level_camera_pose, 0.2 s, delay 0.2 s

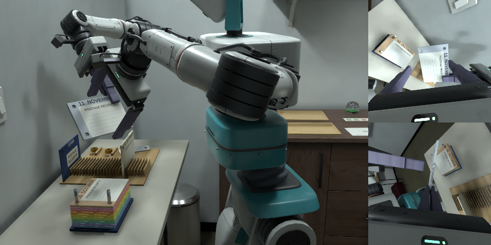R -199 236 1006, 44 77 -46, -55 64 54, 5. L -203 245 912, -48 72 50, -51 -69 51, 122. Base. Camera 505, -1 29 96, 100 3 0
R450559502544577454445564554005 L449561478452572550449431551122 B500500500

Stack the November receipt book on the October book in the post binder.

R452558498545573449451568555000 L446564483452568555455426551122
